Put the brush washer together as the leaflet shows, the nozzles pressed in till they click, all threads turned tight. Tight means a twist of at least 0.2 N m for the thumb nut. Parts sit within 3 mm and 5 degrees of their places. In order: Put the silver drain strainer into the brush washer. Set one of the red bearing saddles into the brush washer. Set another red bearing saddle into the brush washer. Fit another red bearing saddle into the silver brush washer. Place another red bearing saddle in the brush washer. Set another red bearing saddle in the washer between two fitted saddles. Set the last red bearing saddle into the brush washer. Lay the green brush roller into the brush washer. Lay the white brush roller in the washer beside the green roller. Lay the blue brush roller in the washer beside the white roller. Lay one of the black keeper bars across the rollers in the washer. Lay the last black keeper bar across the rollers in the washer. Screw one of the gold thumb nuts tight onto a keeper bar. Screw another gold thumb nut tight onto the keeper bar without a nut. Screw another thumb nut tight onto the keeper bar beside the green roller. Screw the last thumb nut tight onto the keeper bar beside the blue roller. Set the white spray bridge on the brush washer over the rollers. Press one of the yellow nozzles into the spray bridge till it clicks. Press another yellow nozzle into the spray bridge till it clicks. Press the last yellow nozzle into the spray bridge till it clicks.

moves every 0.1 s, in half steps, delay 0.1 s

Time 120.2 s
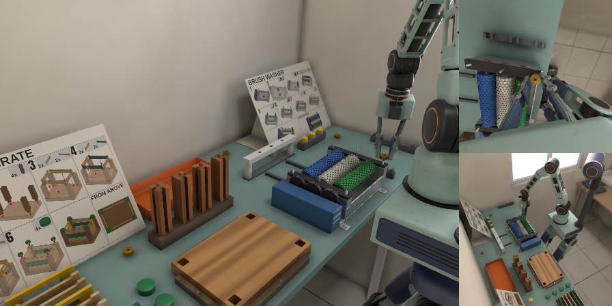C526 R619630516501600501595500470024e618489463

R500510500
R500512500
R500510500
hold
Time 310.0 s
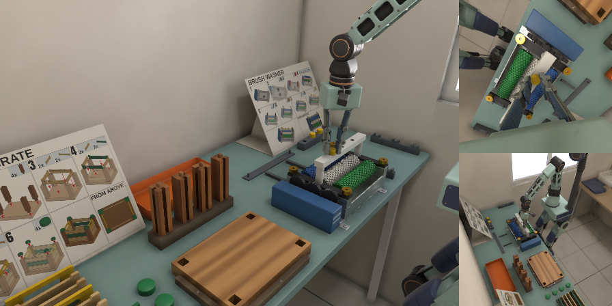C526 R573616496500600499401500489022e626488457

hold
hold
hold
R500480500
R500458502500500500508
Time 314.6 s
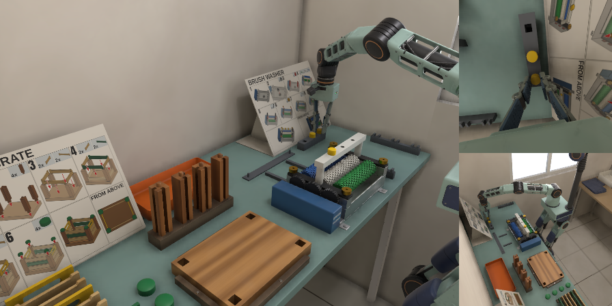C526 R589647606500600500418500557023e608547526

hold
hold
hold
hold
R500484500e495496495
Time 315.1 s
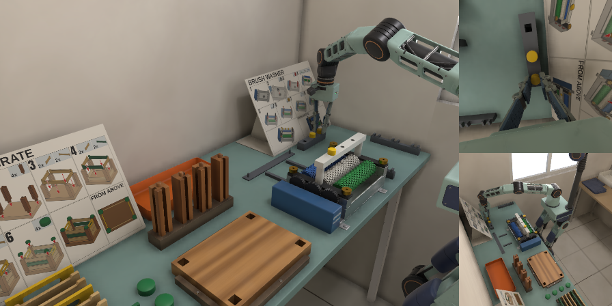C526 R589647606500600500418500557022e608547526

R500468500
R500462498
R499464496
R501456479500498500500
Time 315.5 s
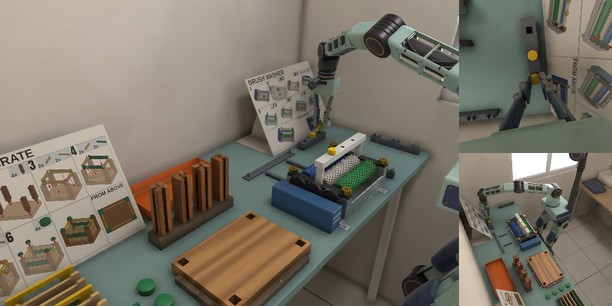C526 R589640606500600500418500557022e607544525

R503446456500494500500
R505444423500490498500
R507448396498488498500
R509448383498486498500
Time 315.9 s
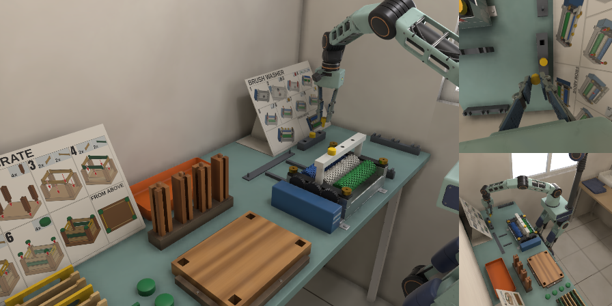C526 R590629593499600500415499552022e605530515

R510448381498486498500
R508448381498486498500
R506448382498484498500e526424404
R508448381498484498500
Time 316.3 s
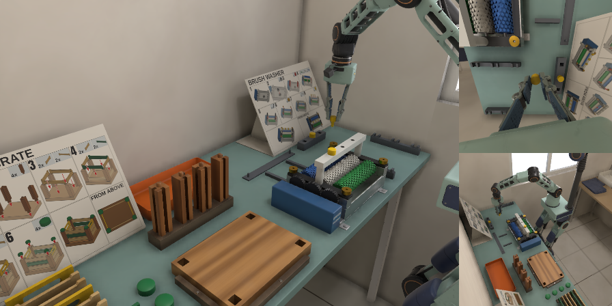C526 R592618567499600500410499543022e608508494

R508450381497486497500
R508448381497486497500
R506448382498486498500
R506456382498486498500
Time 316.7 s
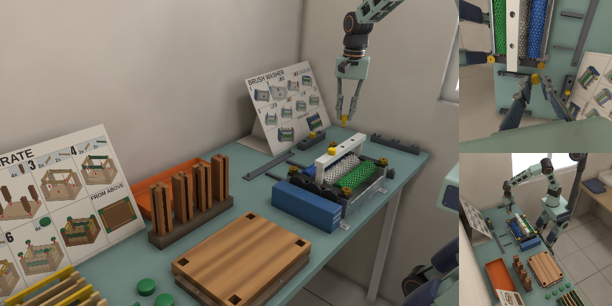C526 R593607541500600500405500532022e619493474

R508470390498486498500
R506506427498490498500
R502538465
R498536490
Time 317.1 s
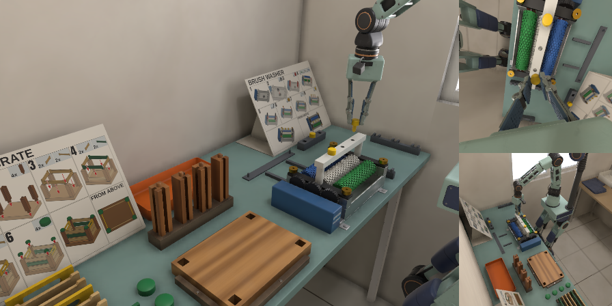C526 R595604521500600500403500523022e637484463

R498516500
R500504500
hold
hold
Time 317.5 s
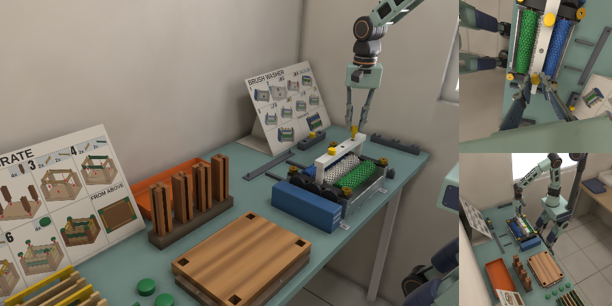C526 R595608520500600499403501524022e634485463

R500500500
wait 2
R500506500
R500512500500500502500
R500520500
R502524500
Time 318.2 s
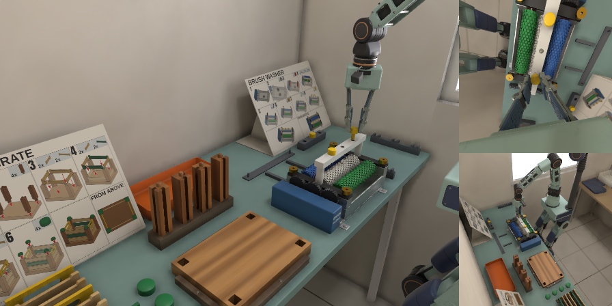C526 R595610520500600499403500524022e633485464

R500524500
R500522500
R500522500
R500524500
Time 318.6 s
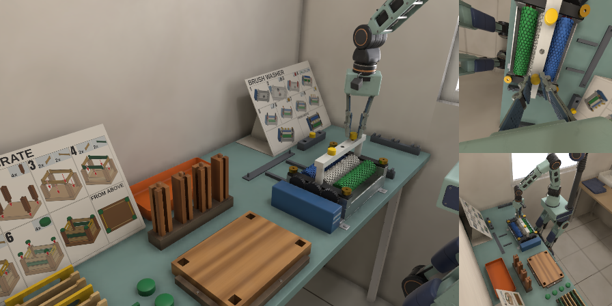C526 R595614520499600499403500524022e630487464

R500522500
hold
hold
R500506502
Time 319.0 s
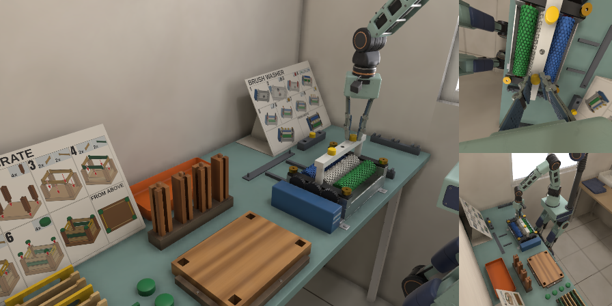C526 R595616520499600499403500524022e628487465

R500502502
hold
R502500500500500500512
hold
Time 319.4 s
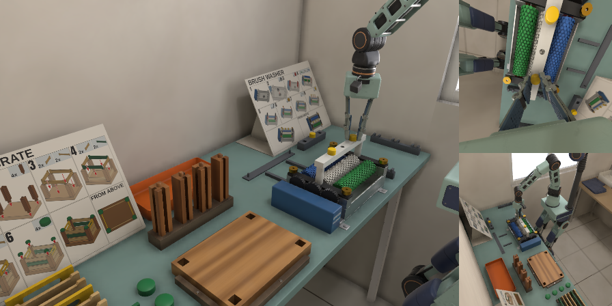C526 R595616520500600499403500524022e629487465

R500500500
hold
hold
hold
R500480500
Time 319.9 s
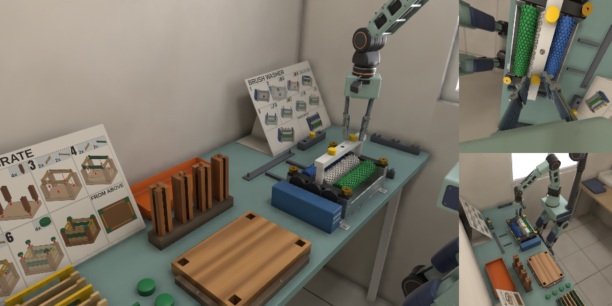C526 R595616520500600499403500524034e629487465

R500460502500500500508
R498444511
R494446526500502500500
R487476562500506500500
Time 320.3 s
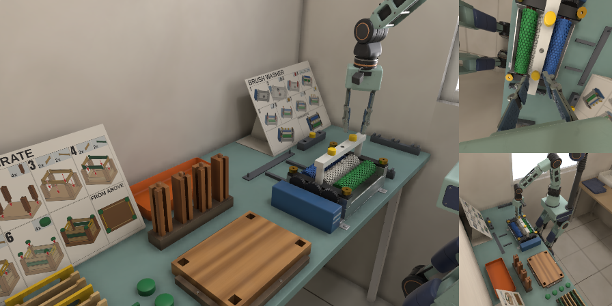C526 R595608521499600499403499524042e634485464

R481510597500510500500
R476534614500510498500e396554556
R478540613500510500500e406560566
R480542611502510500500e427564576
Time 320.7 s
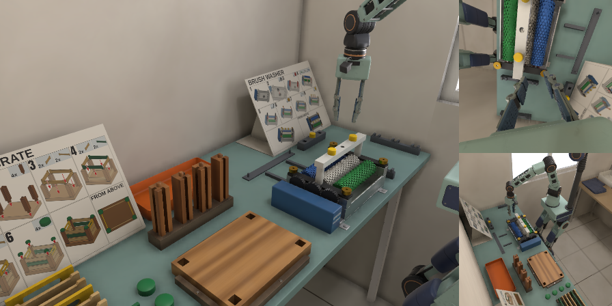C526 R592606536500600499404500529042e620492472

R480540613502510500500e444566580
R478542613502510502500e455570584
R476542612502510502500e463574584
R478540612502510502500e474580584
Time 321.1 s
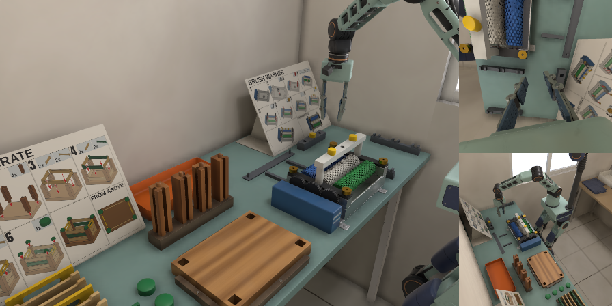C526 R587615561501600498407501536042e606507490

R478542612502510502500
R478554603502510502500
R481564588502508502500
R488566556
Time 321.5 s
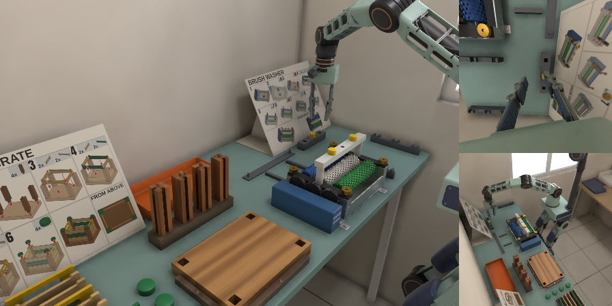C526 R582626588501600498410501544042e602527509

R495558524
R497534505
R498514500
hold
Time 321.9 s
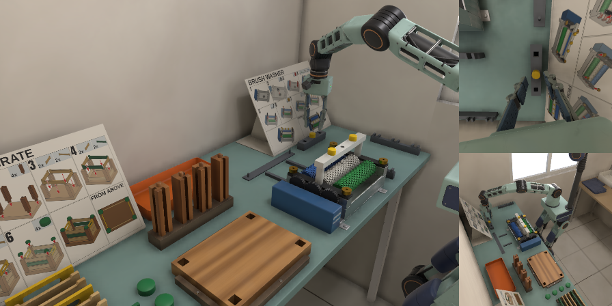C526 R580638596500600499411501545042e602538517

hold
hold
hold
R500520502
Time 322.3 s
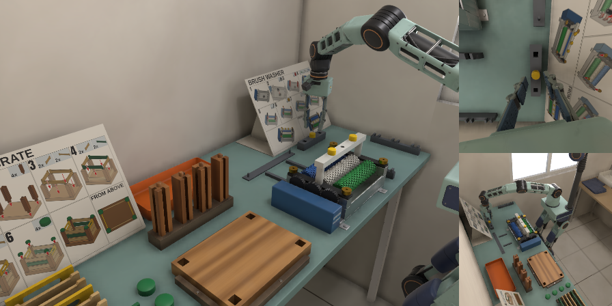C526 R580638596500600499411500545042e602538517

R500536502
R498540502
R498530500
R500518500
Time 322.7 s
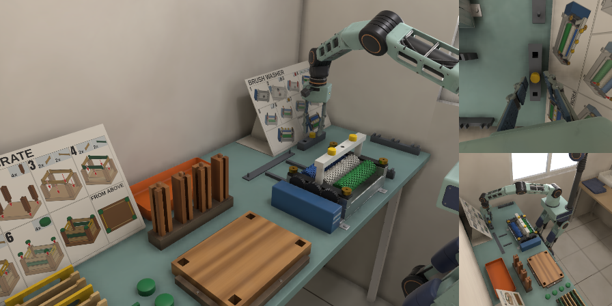C526 R580645596500600499411500545042e602541518

hold
hold
R500500498500500500460
R500500498500500500460
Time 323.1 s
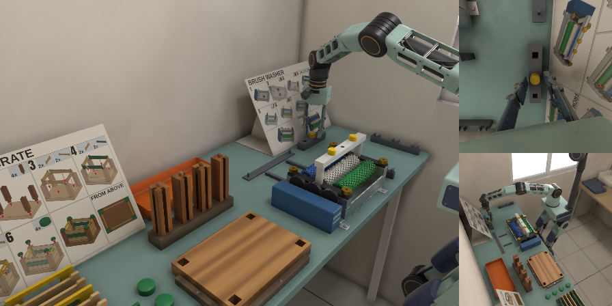C526 R580647596500600500411500545042e602542519

R500500500500500500460
hold
hold
hold
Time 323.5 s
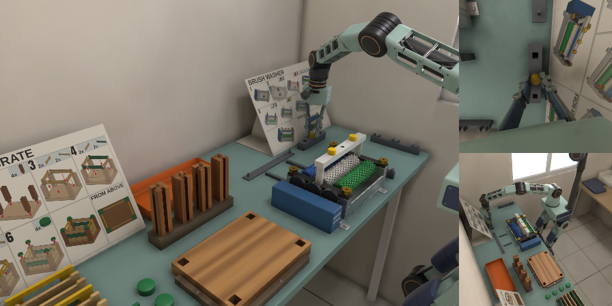C526 R580647596500600500411500545022e602542519

hold
hold
R500484500
R500468500
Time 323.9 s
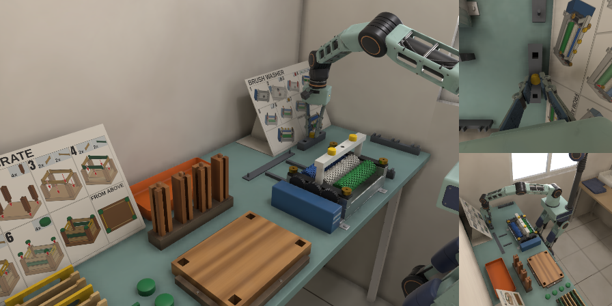C526 R580646596500600499411500545022e602542519

R500462500
R499464496
R500458484500498500500
R503450467500496500500
